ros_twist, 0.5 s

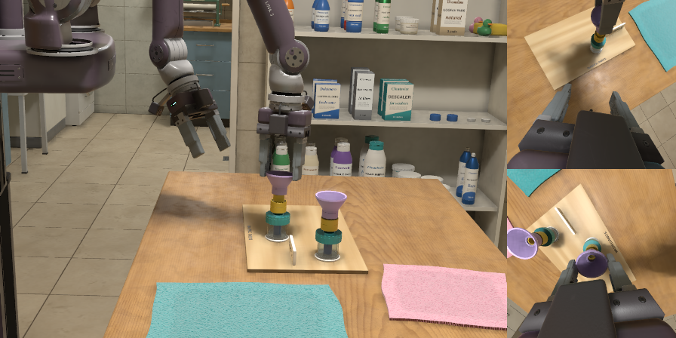R 473 -254 145, -5 -10 -99, -87 50 0, 56. L 349 -121 163, 37 -41 -83, -73 -68 1, 73. Base. Camera 190 -1588 538, 16 95 -27, 99 -16 3

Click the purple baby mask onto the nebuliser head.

right_twist: {linear: {x: -0.004, y: -0.006, z: -0.007}, angular: {x: 0.14, y: -0.13, z: -0.99}}
right_gripper: {position: 0.046}
left_twist: {linear: {x: 0.000, y: 0.000, z: 0.000}, angular: {x: 0.00, y: 0.00, z: 0.00}}
left_gripper: {position: 0.073}
cmd_vel: {linear: {x: 0.000, y: 0.000}, angular: {z: 0.000}}
